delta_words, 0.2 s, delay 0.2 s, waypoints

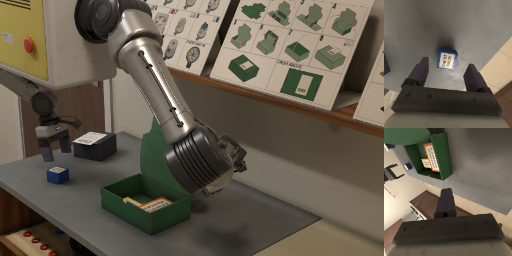R 11 679 1427, -45 77 46, 53 64 -55, 0. L -437 755 1849, 18 98 -9, -49 1 -87, 76. Base. Camera 855, 0 34 94, 100 -1 0

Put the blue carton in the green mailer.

R near 1 tipright 1 open 1 L left 6 down 1 away 4 tipaway 0 B500500500
